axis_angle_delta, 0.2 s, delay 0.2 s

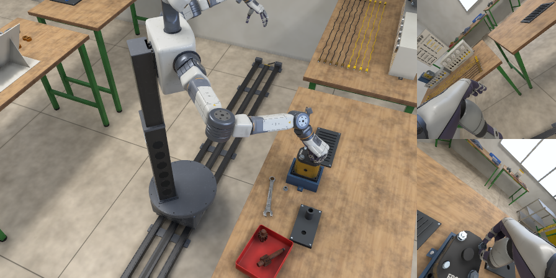R 475 -636 183, 0 0 -100, 69 -72 0, 4, tips 16 33 124, 17 60 126, 7 45 63, -10 43 56, -22 41 51. L 646 425 217, 0 0 -100, -76 65 0, 96, tips 15 10 123, 21 -103 125, 4 -104 126, -13 -104 122, -29 -103 103. Base. Camera -216 -1457 1372, 19 66 -73, 95 -30 -3

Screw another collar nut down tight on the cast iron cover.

right position: 0.0 0.1 0.0; rotation: 0.00 0.00 -1.00 55.2; gripper: 0.0; thumb: 0.3 1.2 -0.4; index: 0.2 -1.5 -0.6; middle: 0.0 0.0 0.0; ring: 0.0 0.0 0.0; little: 0.0 0.0 0.0
left position: 0.0 0.0 0.0; thumb: 0.0 0.0 0.0; index: 0.0 0.0 0.0; middle: 0.0 0.0 0.0; ring: 0.0 0.0 0.0; little: 0.0 0.0 0.0
base: 0.0 0.0 0.0
